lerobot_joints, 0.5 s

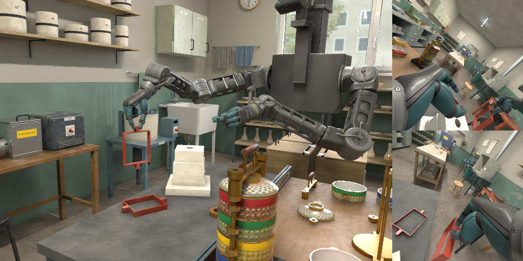R joints 71 34 -48 58 45 -69 31, 766 -349 238, 5 9 -99, 97 -25 3, 3, tips 15 34 124, 16 58 125, 7 45 62, -10 43 56. L joints 41 9 -60 105 -19 -66 136, 584 -125 269, 57 -77 -28, -80 -59 0, 23, tips 15 -20 124, 15 -73 126, 6 -44 74, -10 -40 66. Torso joints 370. Base. Camera 1515 491 424, -78 -60 -18, -61 79 3
{"right_j1.pos": 70.5, "right_j2.pos": 34.0, "right_j3.pos": -48.3, "right_j4.pos": 58.1, "right_j5.pos": 45.4, "right_j6.pos": -69.0, "right_j7.pos": 31.0, "right_grip.pos": 3, "right_thumb_x.pos": 15.3, "right_thumb_y.pos": 33.9, "right_thumb_z.pos": 124.1, "right_index_x.pos": 15.9, "right_index_y.pos": 57.8, "right_index_z.pos": 125.0, "right_middle_x.pos": 6.7, "right_middle_y.pos": 45.1, "right_middle_z.pos": 62.3, "right_ring_x.pos": -10.0, "right_ring_y.pos": 43.1, "right_ring_z.pos": 56.1, "left_j1.pos": 41.1, "left_j2.pos": 9.3, "left_j3.pos": -60.2, "left_j4.pos": 104.9, "left_j5.pos": -18.7, "left_j6.pos": -66.5, "left_j7.pos": 136.4, "left_grip.pos": 24, "left_thumb_x.pos": 15.0, "left_thumb_y.pos": -20.4, "left_thumb_z.pos": 124.4, "left_index_x.pos": 15.1, "left_index_y.pos": -73.4, "left_index_z.pos": 125.6, "left_middle_x.pos": 6.1, "left_middle_y.pos": -43.6, "left_middle_z.pos": 74.5, "left_ring_x.pos": -10.1, "left_ring_y.pos": -40.4, "left_ring_z.pos": 66.0, "t1.pos": 369.7, "forward.pos": 0.0, "left.pos": 0.0, "turn_left.pos": 0.0}

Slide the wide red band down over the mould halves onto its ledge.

{"right_j1.pos": 72.0, "right_j2.pos": 34.0, "right_j3.pos": -47.1, "right_j4.pos": 57.4, "right_j5.pos": 47.7, "right_j6.pos": -69.8, "right_j7.pos": 27.8, "right_grip.pos": 0, "right_thumb_x.pos": 16.7, "right_thumb_y.pos": 46.7, "right_thumb_z.pos": 120.0, "right_index_x.pos": 17.8, "right_index_y.pos": 46.4, "right_index_z.pos": 120.3, "right_middle_x.pos": 6.7, "right_middle_y.pos": 45.1, "right_middle_z.pos": 62.1, "right_ring_x.pos": -10.0, "right_ring_y.pos": 42.3, "right_ring_z.pos": 55.9, "left_j1.pos": 41.2, "left_j2.pos": 9.2, "left_j3.pos": -60.2, "left_j4.pos": 104.8, "left_j5.pos": -18.7, "left_j6.pos": -66.4, "left_j7.pos": 136.4, "left_grip.pos": 24, "left_thumb_x.pos": 15.1, "left_thumb_y.pos": -19.9, "left_thumb_z.pos": 124.5, "left_index_x.pos": 14.9, "left_index_y.pos": -73.6, "left_index_z.pos": 125.6, "left_middle_x.pos": 6.0, "left_middle_y.pos": -43.6, "left_middle_z.pos": 74.6, "left_ring_x.pos": -10.1, "left_ring_y.pos": -40.4, "left_ring_z.pos": 66.6, "t1.pos": 369.8, "forward.pos": -0.1, "left.pos": -0.1, "turn_left.pos": 0.0}
